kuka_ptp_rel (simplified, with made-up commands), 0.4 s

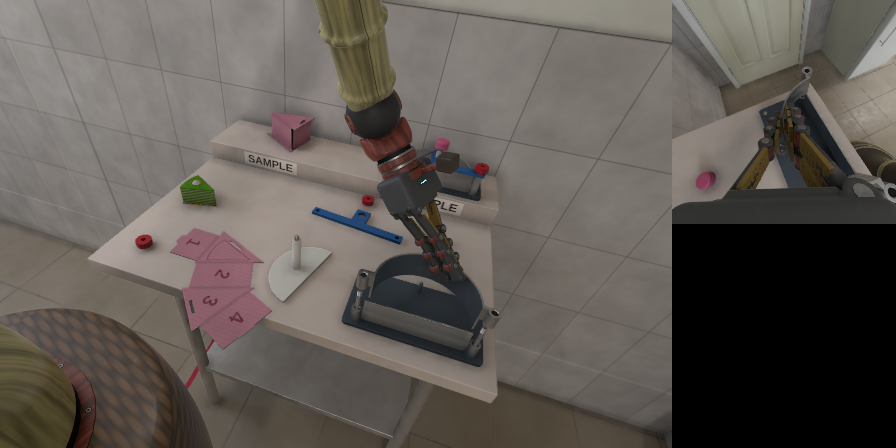R joints 6 28 21 101 116 -50 141, 560 -247 108, -6 -69 -72, -100 9 -1, 6. Torso joints 256. Camera 111 -290 515, 66 39 -64, 57 -82 8

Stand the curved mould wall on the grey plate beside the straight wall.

PTP_REL {A1 0.13, A2 -0.05, A3 0.61, A4 0.19, A5 -0.94, A6 1.27, A7 1.73}
GRIP(0.0)
